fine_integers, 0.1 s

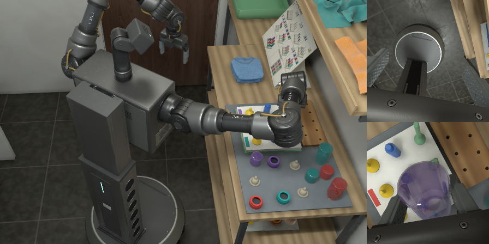R 450 -551 203, 41 7 -91, 33 -94 8, 56. L 386 -9 286, 0 0 -100, 0 -100 0, 110. Base. Camera -781 -737 1458, 56 32 -76, 52 -85 2
44994,-55072,20284,30160,5410,6714,5632,38640,-928,28624,31415,-1,-2,11000,0,0,0

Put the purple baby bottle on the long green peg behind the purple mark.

47515,-54262,20329,29603,3359,8218,5048,38667,-918,28607,31411,-1,-9,11000,3,0,-3
